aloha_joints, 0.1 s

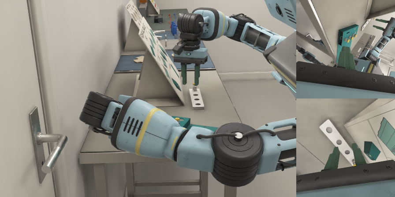R joints 150 68 -96 118 -74 100 -16, 441 -333 919, 1 0 -100, 92 -39 1, 34. L joints 118 19 -65 51 130 -99 9, 592 61 923, -46 -72 -52, -27 -44 86, 0. Torso joints 270. Base. Camera 550 1016 1341, 3 -94 -34, -100 -2 -4
[2.056, 0.325, -1.143, 0.893, 2.274, -1.735, 0.157, 0.00, 2.615, 1.185, -1.681, 2.059, -1.299, 1.739, -0.286, 0.31, 0.270, 0.000, 0.000, 0.000]

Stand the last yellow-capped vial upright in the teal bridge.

[2.056, 0.324, -1.143, 0.891, 2.273, -1.736, 0.155, 0.00, 2.621, 1.319, -1.678, 2.048, -1.335, 1.793, -0.425, 0.31, 0.270, 0.000, 0.000, 0.000]
